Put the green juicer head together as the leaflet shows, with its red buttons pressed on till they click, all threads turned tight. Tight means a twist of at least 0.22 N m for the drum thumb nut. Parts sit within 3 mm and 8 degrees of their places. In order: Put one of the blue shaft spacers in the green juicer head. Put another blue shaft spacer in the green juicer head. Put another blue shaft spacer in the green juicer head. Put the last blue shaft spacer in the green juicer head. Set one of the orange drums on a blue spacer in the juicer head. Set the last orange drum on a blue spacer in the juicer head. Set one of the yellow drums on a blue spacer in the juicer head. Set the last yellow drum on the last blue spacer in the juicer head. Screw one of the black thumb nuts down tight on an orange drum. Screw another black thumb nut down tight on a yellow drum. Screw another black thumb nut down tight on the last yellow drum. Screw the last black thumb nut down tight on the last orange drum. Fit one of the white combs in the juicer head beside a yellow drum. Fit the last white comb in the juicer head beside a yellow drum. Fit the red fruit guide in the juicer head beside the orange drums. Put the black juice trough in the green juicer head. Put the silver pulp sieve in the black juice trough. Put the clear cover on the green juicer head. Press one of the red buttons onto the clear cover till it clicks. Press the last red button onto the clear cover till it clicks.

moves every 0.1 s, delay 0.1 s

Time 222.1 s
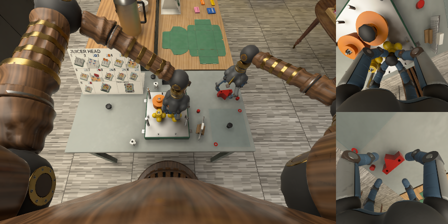C564 R597700391500600500490500599104t500438679i561500679m500562679r438500679e646603302 L510689344499600500599501517032t500525678i526499678m500474678r475500678e424562357 E500564

Lt500494497i489500495m502510495r509500496
L499499499500498500500t500498499i496500499m501504499r503500499
L499499500500496500500t500501500i501500500m499500500r499500500
L499499500500489500500t500501500m500499500
L499499499500480500500t500502499i502500499m500499499r499501499
L499499499501468500500t500503499i503500499m500498499r498501499
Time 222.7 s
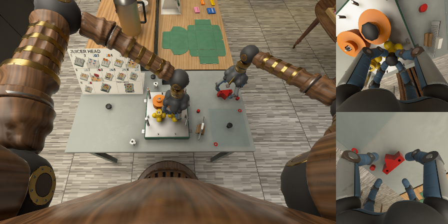C564 R597700391500600500490500599104t500438679i561500679m500562679r438500679e646603302 L510689344499600500592501540035t500527678i528500678m500472678r473500678e423563357 E500564

L499499499501458500500t500504500i503500500m500497500r497501500e491514498
L499500498500454500500r497500500e492514498
L499500499500452500500
L499500499500452500500i502500500r498500500
L499499499501452500500t500501500m500499500e490518496
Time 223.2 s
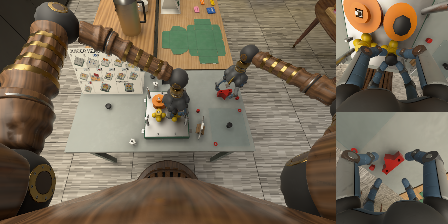C564 R597700391500600500490500599104t500438679i561500679m500562679r438500679e646603302 L510689344499600499534501594041t500530678i530500678m500470678r470500678e417572355 E500564

L499499499501452500500i501500500e492517496
L499500498500452500500t500501501r499500501
L499500498500451500500e492520495
L499499499500451500500
L500499499500452500500
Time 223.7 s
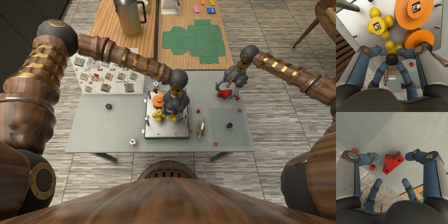C564 R597700390500600500490500599104t500438679i561500679m500562679r438500679e646603302 L510689344500600499444501583043t500532679i531500678m500469678r468500679e412582352 E500564

L499500499500452500500e494521493
L499500499501452500500
L499500499500452500500
L499500499500451500500e495523491
L499499499500451500500
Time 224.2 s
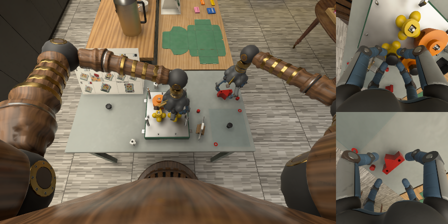C564 R597700391500600500490500599104t500438679i561500679m500562679r438500679e646603302 L510689344501600499400501504043t500531679i531500678m500469678r468500679e408595347 E500564

L499499499501451500500
L499500498500450500500e497526488
L499500498500449500500
L499500499500449500500
L499500499500450500500e500528485
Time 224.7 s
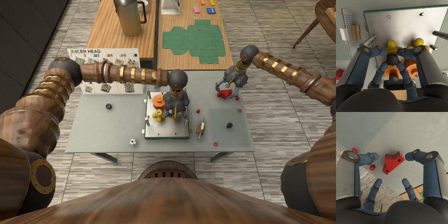C564 R597700391500600500490500599104t500438679i561500679m500562679r438500679e646603302 L510689344501600500448500414043t500531679i531500678m500469678r468500679e405611340 E500564

L499499499501450500500
L499499499501449501500e504529483
L499500499500448500500
L500500499500447500500e506530480
L499500499501447500500
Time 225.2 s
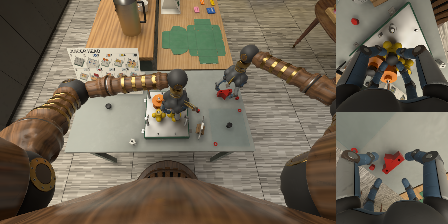C564 R597700391500600500490500599104t500438679i561500679m500562679r438500679e646603302 L510689344500600500535500406043t500531679i531500678m500469678r468500679e407628329 E500564

L499500499501451501500e507520485
L499500498500458500500e504507495
L499499499500470500500
L499499499501486500500
hold
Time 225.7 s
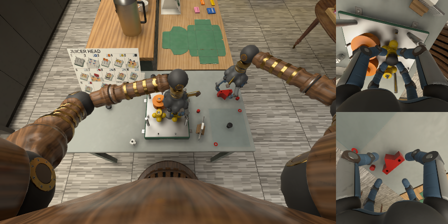C564 R597700391500600500490500599104t500438679i561500679m500562679r438500679e646603302 L510689344500600500585500448043t500531679i531500678m500469678r468500679e409635323 E500564

hold
L499499499500502500500t500497500i499500501m500501501r503500500
L499499499500504500500t500494500i496500501m500504501r506500500
L499500499500506500500m500505500
L499500499500508500500t500494500i494500500m500506500r506500500e499492507
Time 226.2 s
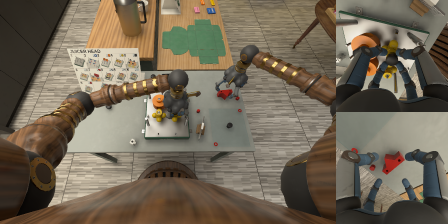C564 R597700391500600500490500599104t500438679i561500679m500562679r438500679e646603302 L510689344500600501582501443036t500527679i529500679m500471679r472500679e409634324 E500564

L499499499500513500500t500499499i494500499m500506499r501500499
L499499499500521500500t500500499i494500499m500501499
L499500499500532500500t500495498i496500498m500505498r506499498e496480515
L499500499500542500500t500490496i490500495m500511495r513499495
L499499499500548500500t500486494i484500491m501518491r519499491e496470521
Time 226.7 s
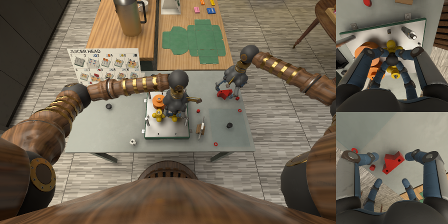C564 R597700391500600500490500599104t500438679i561500679m500562679r438500679e646603302 L510689344499600501545501411032t500525679i525500679m499474679r473501679e407625331 E500564

L498499499499551500500t500486493i482500491m501519490r520499490
L498499499499552500500m500519490r520500490e498468520
L499499500500551499500r519501491
L499499500500551499500e501470516
L499499499500551500500
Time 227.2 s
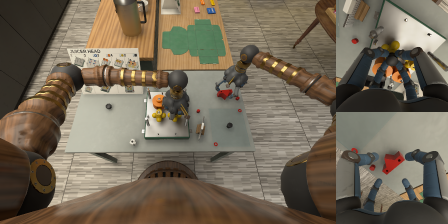C564 R597700391500600500490500599104t500438679i561500679m500562679r438500679e646603302 L510689344500600501450501413031t500525679i525500679m500474679r475500679e406608341 E500564

L499499500500551500500e505471515
L499499500499551500500
L499499500500550500500e506473512
L499499500500549500500
L499499500500548500500
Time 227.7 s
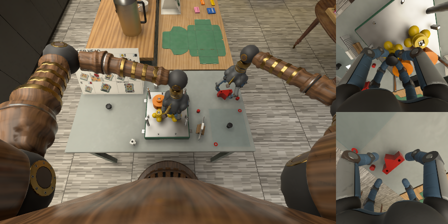C564 R597700391500600500490500599104t500438679i561500679m500562679r438500679e646603302 L510690344500600500400500501031t500524679i525500679m501474679r475500679e409593349 E500564

L499499500500548500500i482499491m498518491e507477509
L499499500500549500500
L499499500500549500500e509477508
L499499500500548500500
L499499500500548500500e509480506
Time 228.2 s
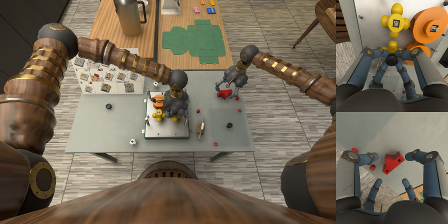C564 R597700391500600500490500599104t500438679i561500679m500562679r438500679e646603302 L509690344500600500434500576031t500524679i525500679m500474679r475500679e413580353 E500564

L499499499500548500500r518502491
L499499499500548500500e510482505
L499499500500548500500
L500499499500549500500e510483504
L500499499500549500500
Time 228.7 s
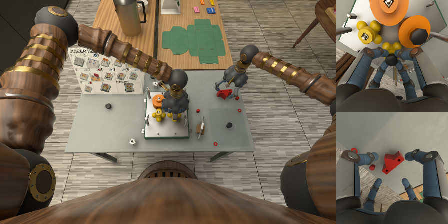C564 R597701391500600500490500599104t500438679i561500679m500562679r438500679e646603302 L510690344499600500531501595031t500524679i525499679m500474679r475500679e418571355 E500564

L499499499500548500500e512484503
L499499499500548500500
L499499499500548500500e511485503
L499499499500545500500
L499499499500539500500e507490501
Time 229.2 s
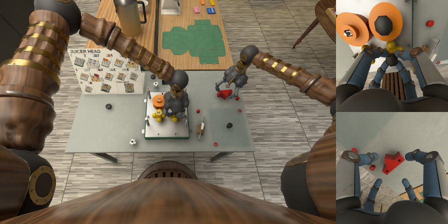C564 R597699390500600500490500599104t500438679i561500679m500562679r438500679e647602302 L510688344499600500590501543031t500524679i525499679m499474679r475501679e424560357 E500564

L499499499500529500500
L499499499500515500500
hold
hold
hold
hold
